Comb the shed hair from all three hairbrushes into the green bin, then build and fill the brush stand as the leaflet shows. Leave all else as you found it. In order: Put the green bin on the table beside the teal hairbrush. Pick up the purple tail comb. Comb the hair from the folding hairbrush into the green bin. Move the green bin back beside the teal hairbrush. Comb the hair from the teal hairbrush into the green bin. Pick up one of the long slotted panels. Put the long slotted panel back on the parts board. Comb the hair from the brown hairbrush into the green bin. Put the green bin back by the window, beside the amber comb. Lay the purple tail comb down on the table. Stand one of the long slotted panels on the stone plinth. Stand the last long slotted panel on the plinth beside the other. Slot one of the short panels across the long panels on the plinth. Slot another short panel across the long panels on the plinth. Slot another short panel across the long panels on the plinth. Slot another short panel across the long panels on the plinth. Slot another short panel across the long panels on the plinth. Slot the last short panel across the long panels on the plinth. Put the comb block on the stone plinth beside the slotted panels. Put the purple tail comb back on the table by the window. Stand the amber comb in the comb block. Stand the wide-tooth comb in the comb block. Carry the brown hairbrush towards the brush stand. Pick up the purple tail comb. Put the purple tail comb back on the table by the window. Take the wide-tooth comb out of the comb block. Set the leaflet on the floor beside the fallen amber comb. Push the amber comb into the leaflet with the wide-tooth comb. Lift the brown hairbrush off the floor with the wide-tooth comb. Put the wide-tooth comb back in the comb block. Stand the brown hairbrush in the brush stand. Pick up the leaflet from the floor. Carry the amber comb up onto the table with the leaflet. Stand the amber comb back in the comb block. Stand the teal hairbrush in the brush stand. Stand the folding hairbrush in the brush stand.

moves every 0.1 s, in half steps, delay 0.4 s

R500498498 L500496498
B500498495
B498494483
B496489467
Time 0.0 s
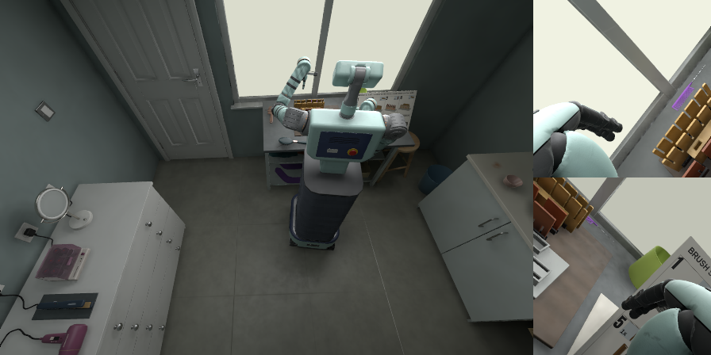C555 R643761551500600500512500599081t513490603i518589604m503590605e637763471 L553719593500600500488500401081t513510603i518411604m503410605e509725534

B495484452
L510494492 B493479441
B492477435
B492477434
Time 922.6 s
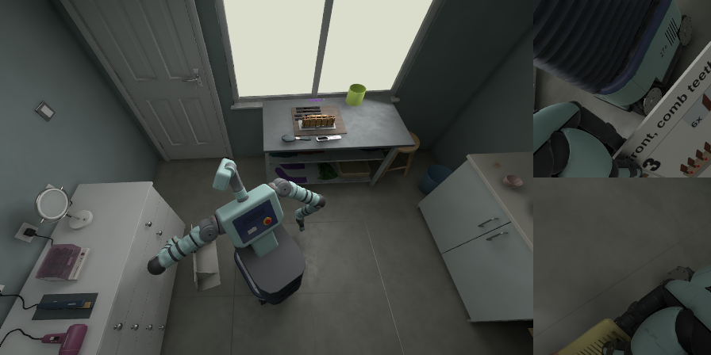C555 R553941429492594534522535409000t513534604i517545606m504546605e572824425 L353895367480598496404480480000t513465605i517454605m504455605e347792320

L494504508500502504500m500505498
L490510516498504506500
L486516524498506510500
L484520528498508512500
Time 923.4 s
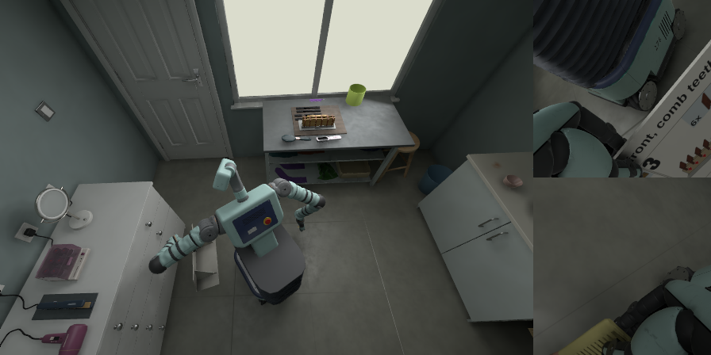C555 R553941429492594534522535409000t513534604i517545606m504546605e572824425 L350898371475597496405475484000t513465605i517454605m504454606e346797323

L482520528498508512500
L482520528498508512500
L482522528498508510500
L482520528500508510500
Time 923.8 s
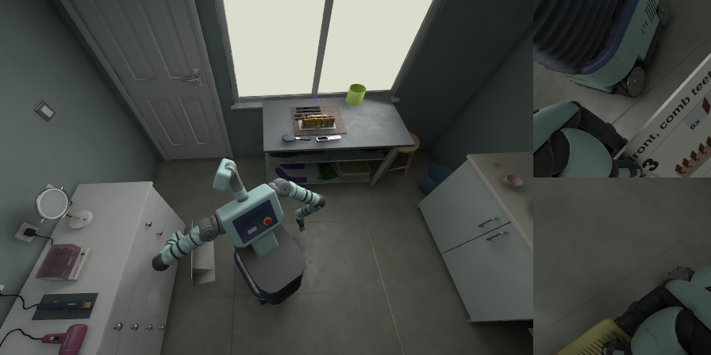C555 R553941429492594534522535409000t513534604i517545606m504546605e572824425 L345904377467594496406467489000t513465605i517454605m504455605e346804328

L484518524500506512500
L490512518498504510500
L494506512498504506500
L496500506
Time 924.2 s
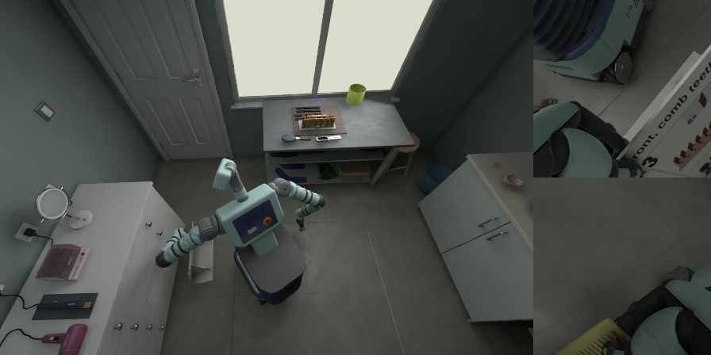C555 R553941429492594534522535409000t513534604i517545606m504546605e572824425 L341910383460591496409459496000t513465605i517454605m504455606e345812334

hold
hold
Rt501509497
hold
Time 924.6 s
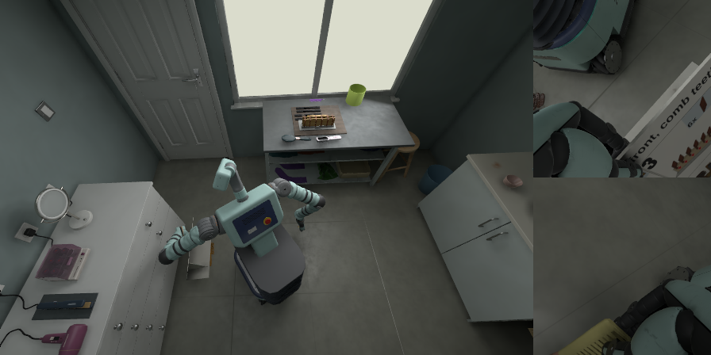C555 R553941429492594534522535409000t513534604i517545606m504546605e572824425 L338914388454589497411454500000t513465605i517454605m504455605e346816338

hold
L502494500
hold
hold
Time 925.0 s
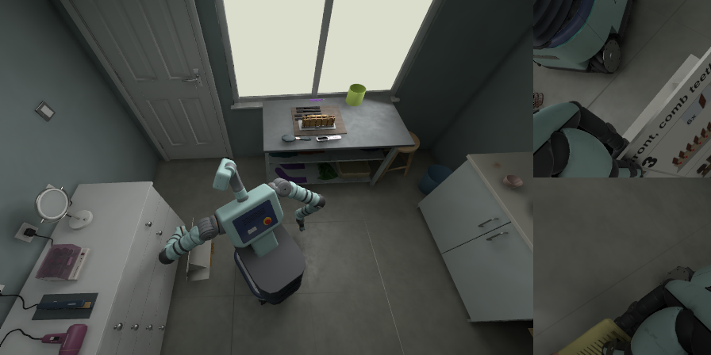C555 R553941429492594534522535409000t513534604i517545606m504546605e572824425 L337914388454589497411454500000t513466605i517454605m504455605e346816339

hold
L496498500
L492502500
L486508500
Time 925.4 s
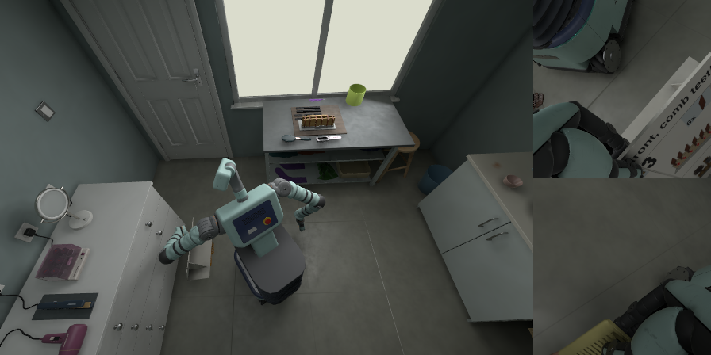C555 R553941429492594534522535409000t512533604i517544605m504546605e572824425 L337914388454589497411454500000t513466605i517454605m504455605e346816339

L480512500
L476514500
L474516498
L474516498502500502500
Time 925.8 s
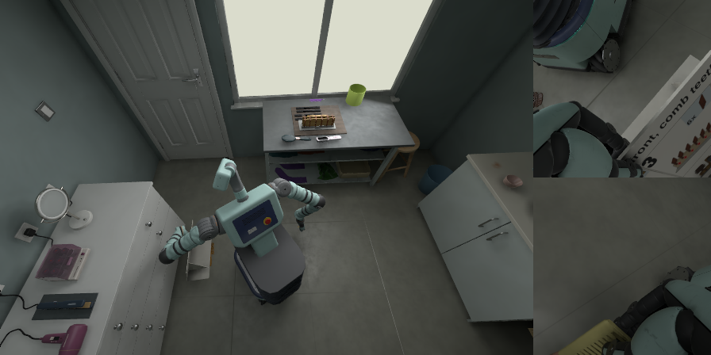C555 R553941429492594534522535409000t512533604i517544605m504546605e572824425 L336914388454589497411454501000t513466605i517454605m504455605e346817339

L474516500
L476516500
L476516498t502485494i500509496m500504498
L478516500
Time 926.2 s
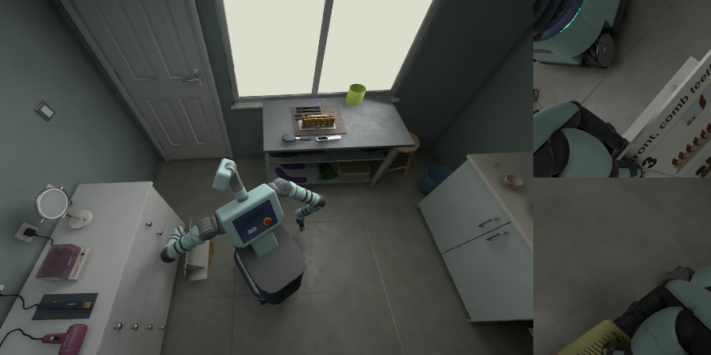C555 R553941429492594534522535409000t512533604i517544605m504546605e572824425 L331919388454589497411454500000t513466605i517454605m504455605e346820342

L482516500
L488514500
L496512500
L500510500
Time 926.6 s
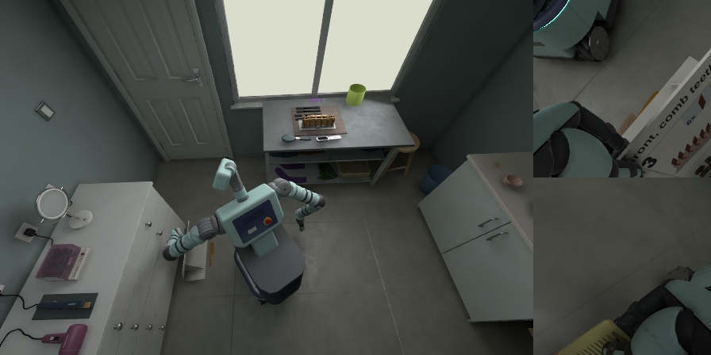C555 R553941429492594534522535409000t512533604i517544605m504546605e572824425 L325923388453588497411453500000t513466605i517454605m504455605e347823345

L502508500
L500506498
L502502500
hold
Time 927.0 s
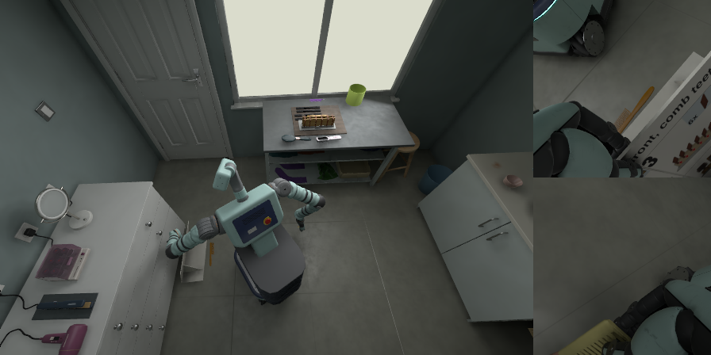C555 R553941429492594534522535409000t512533604i517544605m504546605e572824425 L322928388453588497412453500000t513465605i518455605m503455605e349826349

hold
hold
L498496502
L498496504
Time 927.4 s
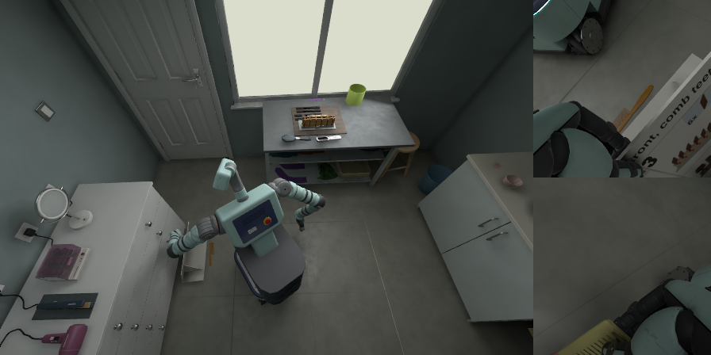C555 R553941429492594534522535409000t512533604i517544605m504546605e572824425 L322930388453588497412453500000t513466605i518455605m503455605e350828350

L500496506
L504498506
L508500506
L514502504
L518504502
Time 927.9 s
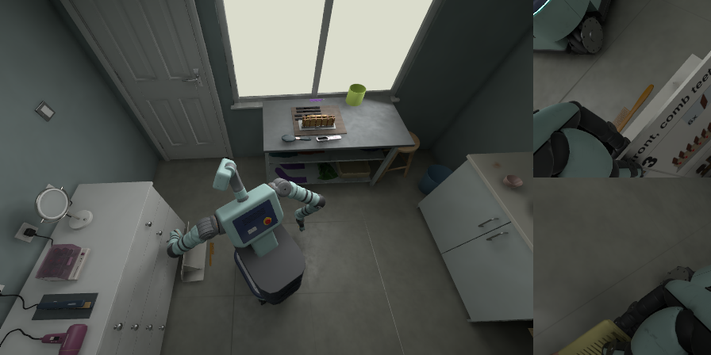C555 R553941429492594534522535409000t512533604i517544605m504546605e572824425 L322930389453588497412453500000t513466605i518455605m503455605e350828350

L518504500
L518504500
L520504500
L520506500
